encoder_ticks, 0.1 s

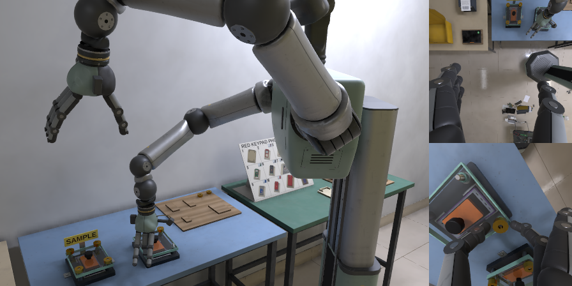R joints 68 21 -98 69 -68 -14 50, 549 -131 843, 0 -1 -100, 6 100 -1, 33, tips 0 -27 145, 23 97 134, 0 24 147, -23 100 131. L joints 143 37 -124 86 -79 39 164, 591 259 1387, 20 -17 -97, -87 -49 -9, 126, tips 0 76 145, 23 -74 147, 0 -74 147, -23 -74 147. Torso joints 882. Base. Camera 337 1012 1588, -2 -96 -29, -100 1 1
2816,2282,936,2831,1275,1885,2620,33,0,-27,145,23,97,134,0,24,147,-23,100,131,3675,2471,638,3025,1153,2494,3915,126,0,76,145,23,-74,147,0,-74,147,-23,-74,147,882,0,0,2048

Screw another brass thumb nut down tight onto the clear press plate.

2861,2273,851,2845,1315,1938,2325,33,0,-26,145,23,102,129,0,24,147,-23,103,128,3675,2470,638,3024,1152,2494,3914,126,0,76,145,23,-74,147,0,-74,147,-23,-74,147,882,0,0,2048
